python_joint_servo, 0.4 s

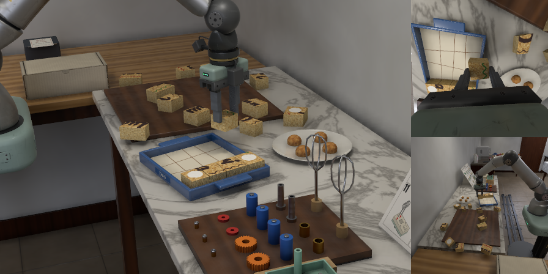R joints -3 43 -37 92 29 55 20, 562 -212 898, 0 -1 -100, 90 45 0, 43. Torso joints 488. Base. Camera 112 -1575 1441, 26 89 -38, 95 -30 -5
arm.servo_j([-0.053, 0.743, -0.641, 1.603, 0.507, 0.966, 0.354])
arm.gripper.move(0.043)
torso.move(0.488)
base.move(0.000, 0.000, 0.000)

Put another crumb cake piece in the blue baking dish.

arm.servo_j([0.082, 0.823, -0.664, 1.501, 0.555, 1.013, 0.431])
arm.gripper.move(0.041)
